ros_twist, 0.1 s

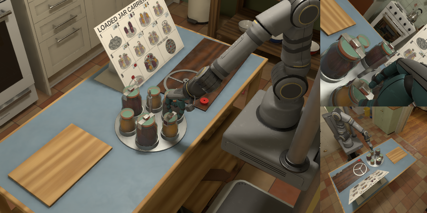R 340 221 929, 0 0 -100, 100 -5 0, 13, tips 13 21 104, 13 58 106, 5 36 62. Base. Camera -148 986 1816, 42 -59 -69, -81 -59 0

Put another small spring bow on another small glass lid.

twist: {linear: {x: 0.007, y: -0.036, z: 0.057}, angular: {x: 0.00, y: 0.00, z: 0.00}}
gripper: {position: 0.014}
thumb: {thumb_x: 0.000, thumb_y: 0.000, thumb_z: 0.000}
index: {index_x: 0.000, index_y: 0.000, index_z: 0.000}
middle: {middle_x: 0.000, middle_y: 0.000, middle_z: 0.000}
cmd_vel: {linear: {x: 0.000, y: 0.000}, angular: {z: 0.00}}
